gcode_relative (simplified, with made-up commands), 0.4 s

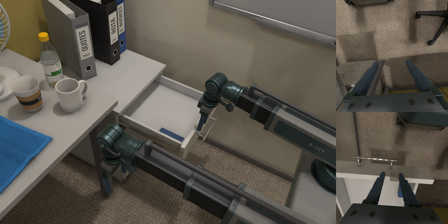R 545 -240 594, 7 1 -100, -2 100 0, 40. L 686 169 594, 0 -1 -100, 0 100 -1, 80. Camera 325 546 1476, 31 -62 -72, -86 -51 7

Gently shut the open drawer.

T1 G91 G1 X-4.5 Y-3.7 Z-0.1
T2 G91 G1 X0.0 Y-0.2 Z0.0
